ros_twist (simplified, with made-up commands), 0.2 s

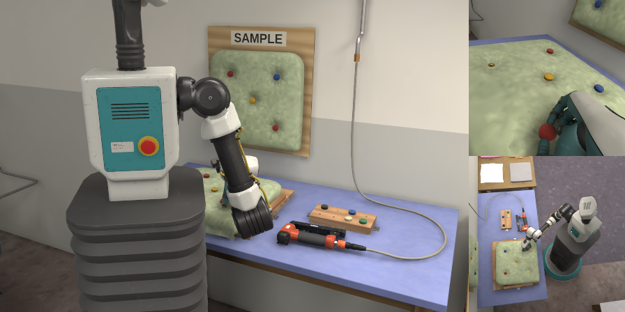R 391 -243 58, 3 34 -94, 99 -10 0, 12, tips 18 27 106, 18 64 107, 6 44 68, -10 41 60, -21 40 54. Base. Camera -1101 -129 749, 94 -10 -32, -11 -99 -1

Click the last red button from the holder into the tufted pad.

twist: {linear: {x: -0.003, y: -0.005, z: -0.048}, angular: {x: 0.00, y: 0.00, z: 0.00}}
gripper: {position: 0.009}
thumb: {thumb_x: 0.000, thumb_y: 0.000, thumb_z: 0.000}
index: {index_x: 0.000, index_y: 0.000, index_z: 0.000}
middle: {middle_x: 0.000, middle_y: 0.000, middle_z: 0.000}
ring: {ring_x: 0.000, ring_y: 0.000, ring_z: 0.000}
little: {little_x: 0.000, little_y: 0.000, little_z: 0.000}
cmd_vel: {linear: {x: 0.000, y: 0.000}, angular: {z: 0.00}}
